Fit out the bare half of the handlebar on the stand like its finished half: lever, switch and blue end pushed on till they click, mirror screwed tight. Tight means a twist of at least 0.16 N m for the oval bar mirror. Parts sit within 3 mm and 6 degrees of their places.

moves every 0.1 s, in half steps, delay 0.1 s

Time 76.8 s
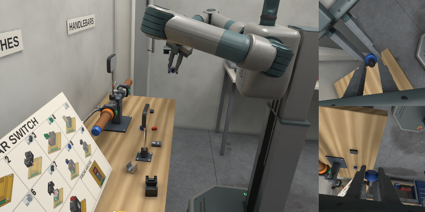C523 R522598596493570429600499490030e585531703 L521590592487588547583535457029e500523483

R452532519523500499500e443490478 L501442416498480488525
R419528509535500497500e397464453 L488464388496464480500
R392528503545500496500 L478482369494454475540
R377528501551500496500 L471494360493446471540e527496378
R371528503554500498500 L470498357491444471537e532498377
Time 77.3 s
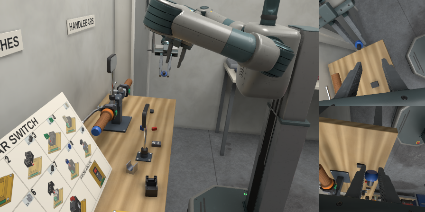C523 R508605600496583444600499491030e572528697 L519581572488590542594524474065e503517465

R370528505556500497500 L471500356491442471500e539500377
R370526507556500497500 L474500357490442474513
R370524507556500497500 L473500355490440474500
R376522506554500498500 L473500355488440476510
R392518505546500500500 L471500356488440476500
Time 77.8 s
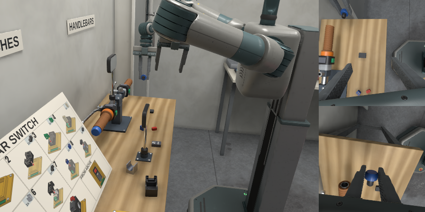C523 R481611601499598479600499491030e543515672 L513581543491594532599504515110e511517439

R415514504538500501500 L471500356489440478506e562510399
R449506504523500501500 L472500358488440481500e566510402
R476502503 L472498358488440483503e568510409
L473498360486438483500e566512416
L473498360486438483500e565514425
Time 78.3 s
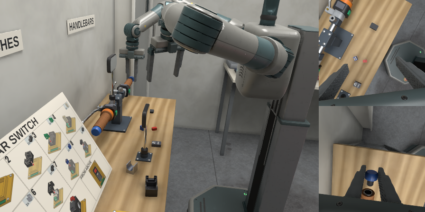C523 R467614602500600500600500491030e528513652 L506581512494597522583493555119e525519417

L470498358487438485500e563516434
L470498358485438486500e560516439
L470498357486438488500
L470498358484438490500
L471498360485438492500
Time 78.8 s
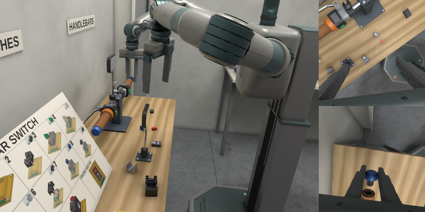C523 R467614602500600500600500491030e528513652 L500581483497599511549492587119e539522401

L472498364483440493500
L475498382486446494500e536508474
L481498405488458495500
L488496441491474499500
hold
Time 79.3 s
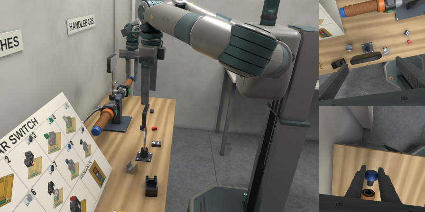C523 R467614602500600500600500491030e528513652 L494581457500600502513498599119e549526393

L500496494496496501500
L501498502
hold
hold
hold
hold
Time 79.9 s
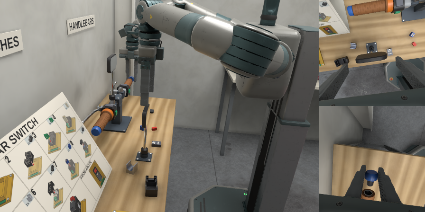C523 R467614602500600500600500491030e528513652 L494581455500600500509500600119e550526393

R504498505 L504496505
L504496507
hold
hold
hold
hold
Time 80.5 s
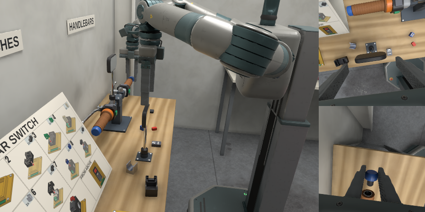C523 R467614602500600500600500491030e528513652 L494581456500600500509500600119e550526393

R500496485
R497494471
R496494466
R498496467
R500498473
R500498475
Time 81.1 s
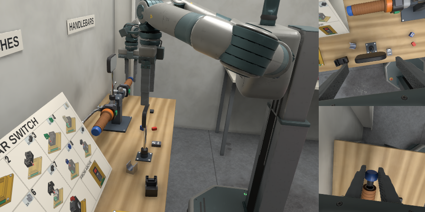C523 R466614597500600500600500491030e526513648 L494581456500600500509500600119e550526393

hold
hold
hold
hold
R501498489
R501498477
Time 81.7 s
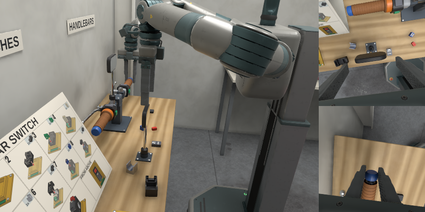C523 R466614594500600500600500491030e525513646 L494581456500600500509500600119e550526393

R499498465
R499498465
R499498465
hold
hold
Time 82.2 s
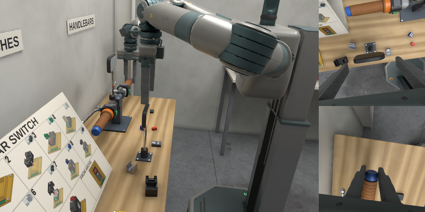C523 R466614592500600502600500490031e524513643 L494581457500600499510501600119e549526393

R499498471
R501498485 L500502494
R501498497
R502498499
hold
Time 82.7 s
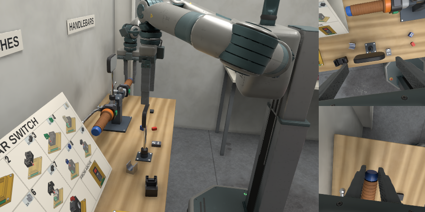C523 R466614592501600502600500490030e524513643 L494581456500600500509500600119e550526393

hold
hold
R502498499
R501498504
R502498506
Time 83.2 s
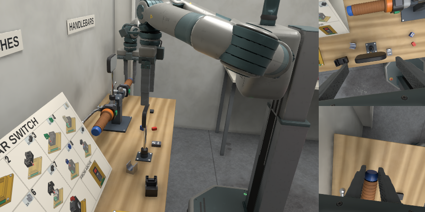C523 R466614592501600501600499491030e524513644 L494581456500600500509500600119e550526393

hold
hold
hold
R502498506499498503516
hold
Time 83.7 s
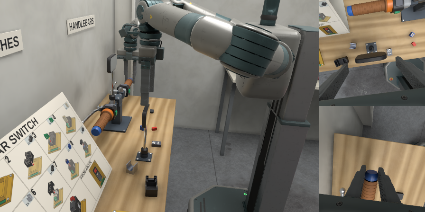C523 R466614592501600500600499491030e525513645 L494581455500600500509500600119e550526393

hold
hold
R503498501500500500500
hold
hold
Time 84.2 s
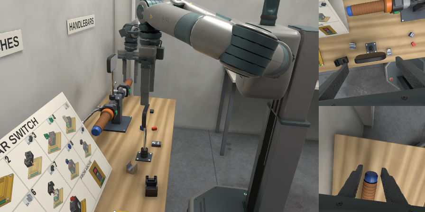C523 R466614593500600500600500491046e525513646 L494581456500600500509500600119e549526393

hold
hold
L503526501
L500554500
L500578500500498500500
L500582500
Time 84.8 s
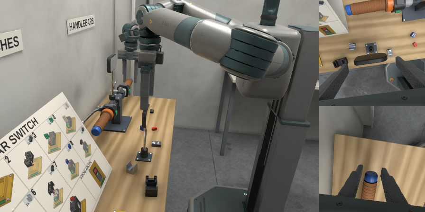C523 R466613593500600500600500491046e525513646 L493587456500600500509500600119e549528393

L500572500
L501556502
L503534501
hold
hold
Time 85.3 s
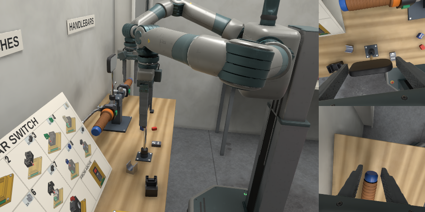C523 R466614593500600500600500491046e525513646 L493600455500600500508500600119e549533392

L503498501501500502460
L503498501500500500460
L503496501500500500460
L501496504500500500490
L501496504500500500490
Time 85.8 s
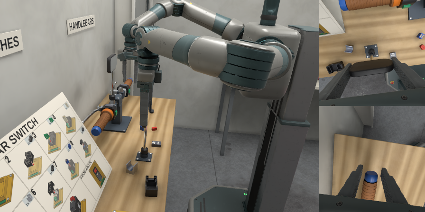C523 R466613593500600500600500491046e525513646 L493600455500600500508500600099e549534391

L503496503500500500490
hold
L503496501
hold
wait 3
R503470503 L503482501
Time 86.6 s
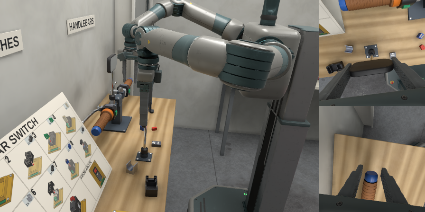C523 R466614593500600500600500491046e525513646 L493600455500600500508500600099e549534392

R506442505500500500508e512470498 L503468503
R515422514 L502454506e494476508
R532426528500500500518 L502450512
R554436550 L496448533
R572446570500500500518 L490446560
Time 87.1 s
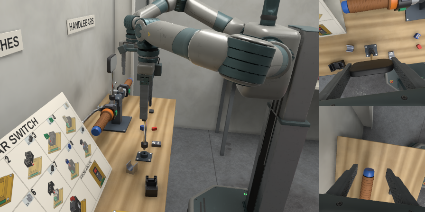C523 R468602595500600500600500491072e529507648 L493593456500600500508500600099e549531392

R585452582 L480442590
R591454589500500500516 L476442610
R593452588499500498500e584490595 L471442622e416446585
R593452588499500498512e588506598 L470444625e418444593
R592452586 L468446625e421446601
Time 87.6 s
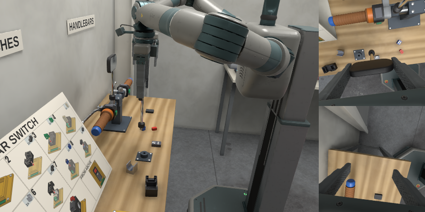C523 R483593610499600500600501491106e545500665 L489583473500600500508500600099e536522403

R593452588500500500507 L469448627e426450605
R593452588 L471448629
R595452588501500497503e600520578 L474448630
R594452586501500497500e601528573 L478448629
R592452586 L476452629
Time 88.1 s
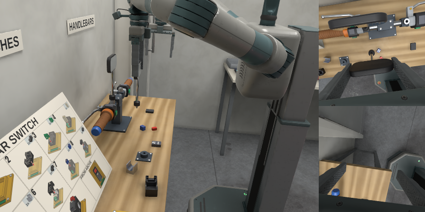C523 R504582630499600499600501491128e566502684 L481571502501600500508500600099e522511425

R592454586e601546567 L466456624501502502500
R592452586e598560564 L452460620
R592452584e595562556 L432466610
R588454581e592556545 L420472599
R576460568 L423476581
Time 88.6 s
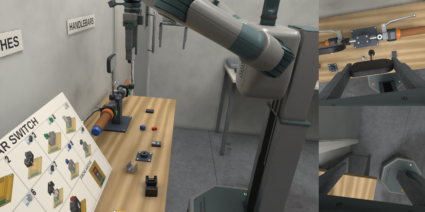C523 R523573648499600499600501491128e589512699 L471563528501600500509500600099e511505450

R561466554 L437482560
R539478532 L460488533
L481494512
hold
R503496497
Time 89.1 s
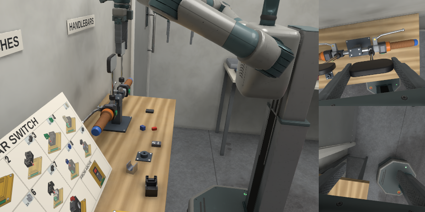C523 R532568658499600499600501491128e601520704 L461561538500600500509500600099e507505467

hold
hold
hold
hold
L502496493
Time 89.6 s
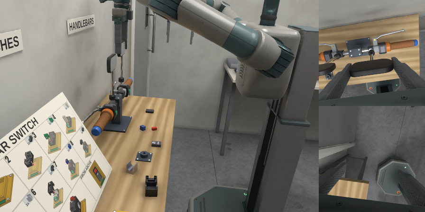C523 R532568658500600500600500491128e601520704 L461561538500600500509500600099e507505467

R503496495
hold
hold
R501498497
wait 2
L501514496
L500528494
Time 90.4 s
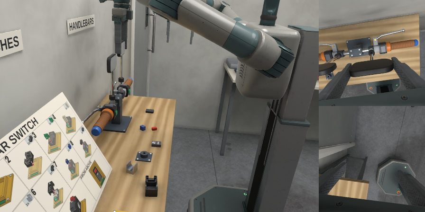C523 R532568657500600500600500491128e601519704 L461560538500600500509500600099e507505467

L500536494
L500532494e494514495
L503520495
hold
hold
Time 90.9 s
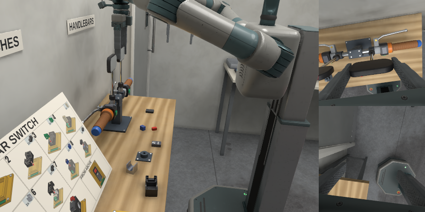C523 R532568657500600500600500491128e601519704 L460566537500600500509500600100e506507465

hold
hold
L502502499500542500500
L501502497500586500500
L499502498500622500500e489526506
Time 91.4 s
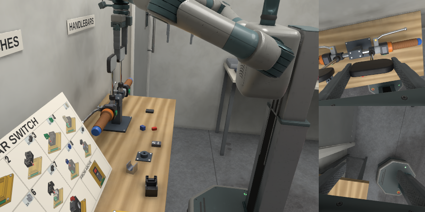C523 R532568657500600500600500491128e601519704 L460566537500600500520500598099e506508465

L499502498500634500500
L497502499500636500500
L498502501500638500500e490526507
L498502501500638500500
L496504501500630500529e491520511
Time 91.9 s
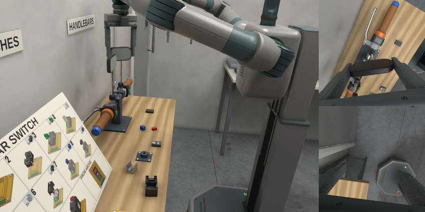C523 R532568657500600500600500491128e601519704 L460566537500600500591500541099e504513465

L496504501499594498500
hold
L504496499500518500500
L509496501
L520496523
